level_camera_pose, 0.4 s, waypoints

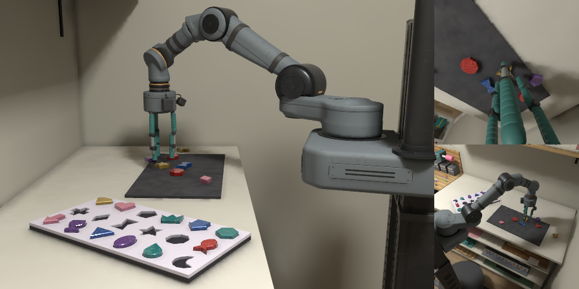R -176 324 1404, 0 100 -1, -100 0 2, 50. Base. Camera 1197, 0 20 98, 100 0 0
R456581601500600499400500502050 B500500500

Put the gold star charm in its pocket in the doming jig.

R456586601500600499400500501050
